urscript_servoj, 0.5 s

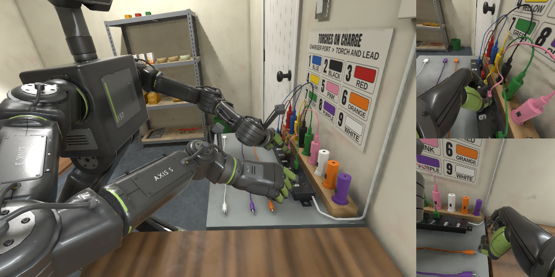R joints 67 58 -88 121 10 -56 108, 528 -173 889, 39 35 -85, 92 -25 31, 11, tips 17 28 106, 17 65 108, 6 43 74, -10 40 66, -22 39 60. L joints 65 3 -82 69 14 -112 169, 602 80 857, 69 10 -71, 13 -99 -1, 4, tips 13 -33 125, 18 -59 126, 7 -45 63, -10 -43 56, -22 -41 51. Torso joints 383. Base. Camera 446 -584 1241, -16 88 -44, 99 12 -11
servoj([1.1665, 1.0128, -1.5356, 2.1081, 0.1760, -0.9759, 1.8935]) # right
rq_move(226) # right
set_thumb([0.017, 0.028, 0.106]) # right
set_index([0.017, 0.065, 0.108]) # right
set_middle([0.006, 0.043, 0.074]) # right
set_ring([-0.010, 0.040, 0.066]) # right
set_little([-0.022, 0.039, 0.060]) # right
servoj([1.1400, 0.0522, -1.4382, 1.2099, 0.2482, -1.9616, 2.9513]) # left
rq_move(244) # left
set_thumb([0.013, -0.033, 0.125]) # left
set_index([0.018, -0.059, 0.126]) # left
set_middle([0.007, -0.045, 0.063]) # left
set_ring([-0.010, -0.043, 0.056]) # left
set_little([-0.022, -0.041, 0.051]) # left
set_torso([0.383])
set_base([0.000, 0.000, 0.0000])

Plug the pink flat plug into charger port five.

servoj([1.1672, 1.0111, -1.5358, 2.1050, 0.1778, -0.9747, 1.8924]) # right
rq_move(225) # right
set_index([0.017, 0.066, 0.107]) # right
set_little([-0.021, 0.039, 0.060]) # right
servoj([1.1371, 0.0416, -1.4296, 1.1715, 0.2625, -1.9405, 2.9283]) # left
rq_move(255) # left
set_thumb([0.014, -0.052, 0.119]) # left
set_index([0.019, -0.040, 0.119]) # left
set_ring([-0.011, -0.043, 0.057]) # left
set_little([-0.022, -0.041, 0.052]) # left
set_base([0.000, 0.000, -0.0003])
